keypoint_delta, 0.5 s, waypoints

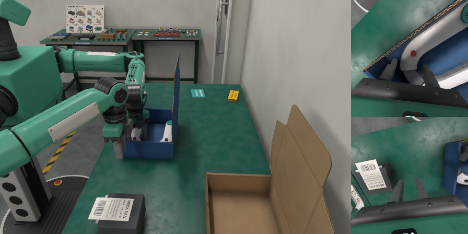R -179 515 626, 0 100 0, 8 0 100, 28. L -168 636 851, -1 100 -1, 76 2 65, 60. Base. Camera 687, -1 53 85, 100 1 0

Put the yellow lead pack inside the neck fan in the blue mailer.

R500500500500500500500500500 L478418538 B500500500
